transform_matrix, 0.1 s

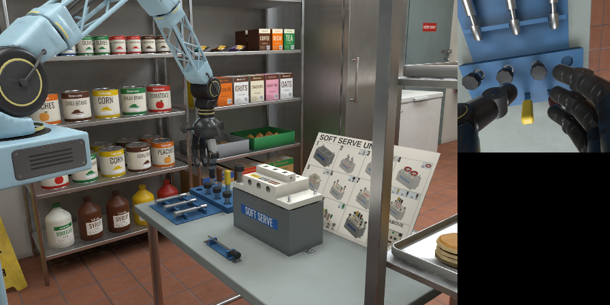R 768 178 143, 2 4 -100, 38 92 4, 42, tips 0 -33 176, 30 31 178, 0 32 178, -30 31 178. Base. Camera -203 -892 527, 69 68 -23, 70 -72 -3
matrix: -0.924 0.382 0.015 0.768 0.382 0.923 0.042 0.178 0.002 0.044 -0.999 0.143; gripper: 0.042; thumb: 0.000 -0.033 0.176; index: 0.030 0.031 0.178; middle: 0.000 0.032 0.178; ring: -0.030 0.031 0.178
base: 0.000 0.000 0.000

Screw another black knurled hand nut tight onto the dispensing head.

matrix: -1.000 -0.018 -0.001 0.772 -0.018 0.998 0.053 0.187 0.000 0.053 -0.999 0.127; middle: 0.000 0.031 0.178; ring: -0.030 0.031 0.177
